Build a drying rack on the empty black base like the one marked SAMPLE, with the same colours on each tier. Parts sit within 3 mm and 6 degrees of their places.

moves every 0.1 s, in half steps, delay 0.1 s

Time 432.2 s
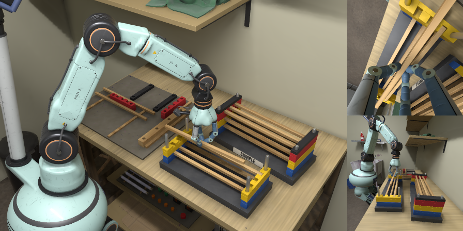C538 R526715495500600491563507578009t500482647i506506646m491506645e454608490

R541522471
R519514488
R506506497
R500502500498500498500
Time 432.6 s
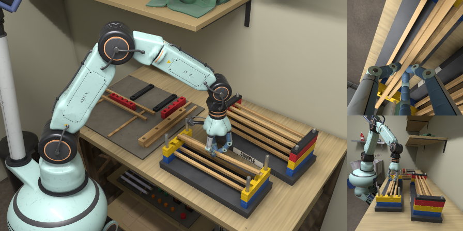C538 R534719489501600491563507578009t500482647i506506646m491506645e459611489

hold
Ri496493496m502497498
hold
R500510500
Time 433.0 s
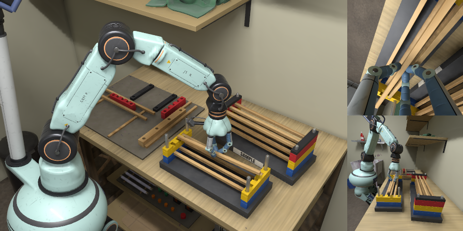C538 R534719489501599490563507578008t500482647i506506646m491506645e459611489

R500518498
R497518494
R493512493
R490508499502500502500
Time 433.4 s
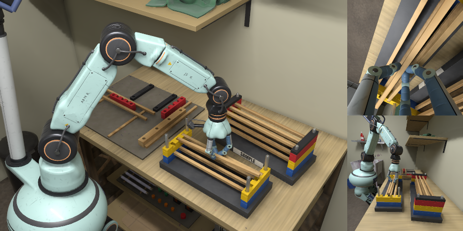C538 R533722488501599490563507578008t500482647i506506646m491506644e460612489

R489506505504500503500
R495504505507500507500
R500504502509500509500
R506504501507500507500
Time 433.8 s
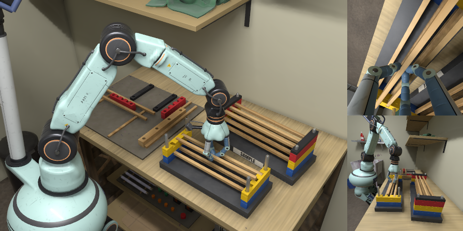C538 R531723489497600494562507578008t500482647i506506646m491506644e461613488

R506504503502500504500
R502508504498500500500
R500514498498500496500
hold
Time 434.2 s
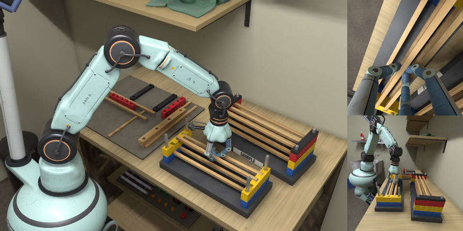C538 R532725489495600495562507578008t500482647i506506646m491506644e463614488

hold
R500500500
hold
R500500500498500500500t500505498i497495498m501498499
Rt500502500i499498500m500499500
